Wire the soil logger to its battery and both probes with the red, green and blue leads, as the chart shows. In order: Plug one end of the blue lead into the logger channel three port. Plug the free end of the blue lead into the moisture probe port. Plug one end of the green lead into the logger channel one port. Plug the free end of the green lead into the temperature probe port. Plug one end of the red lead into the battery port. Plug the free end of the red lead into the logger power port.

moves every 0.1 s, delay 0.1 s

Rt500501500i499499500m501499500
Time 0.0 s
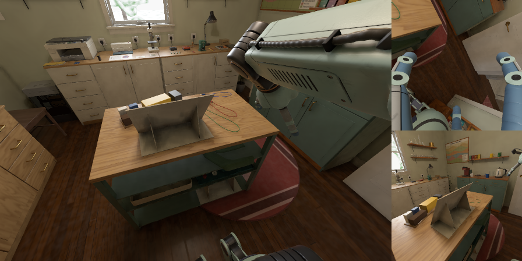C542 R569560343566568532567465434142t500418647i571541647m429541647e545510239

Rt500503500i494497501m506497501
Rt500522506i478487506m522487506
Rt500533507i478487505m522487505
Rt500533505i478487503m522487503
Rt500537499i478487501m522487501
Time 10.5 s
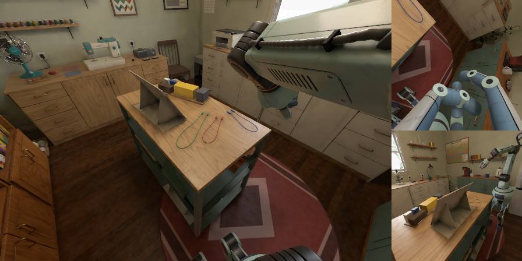C542 R569560343566568532567465434021t500528602i512507647m488507647e545510239

B499487506
B498486507
Rt500500499 B498485508
B498483509
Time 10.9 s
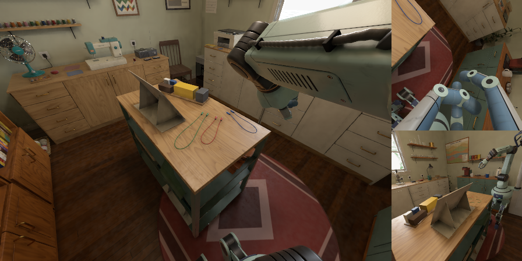C542 R569560343566568532567465434021t500528603i512507647m488507647e546510239

B498481509
B498480510
Rt500500501 B498479511
B498477511
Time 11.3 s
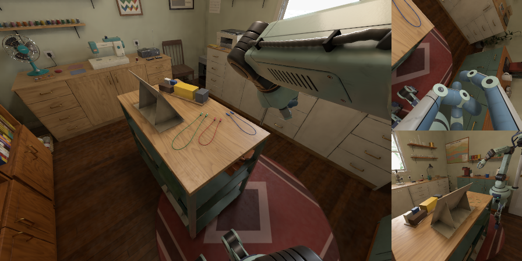C542 R569560343566568532567465434021t500528602i512507647m488507647e546510239

B497475512
B497474513
B497473513
B497472514
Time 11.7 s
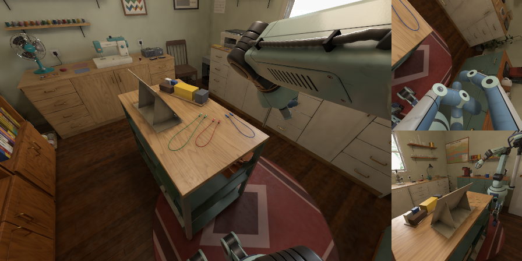C542 R569560343566568532567465434021t500528603i512507647m488507647e546510239

Rt500500499 B497471515
B497469515
B497468516
B497467516
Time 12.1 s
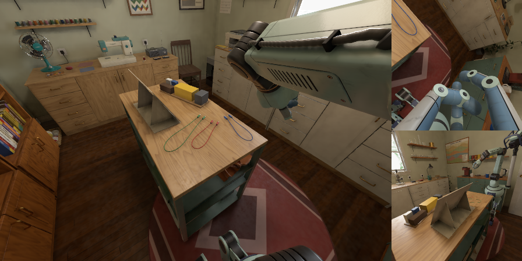C542 R569560343566568532567465434021t500528602i512507647m488507647e547510239

Rt500500501 B497466517
B497465517
B496464518
B496464518
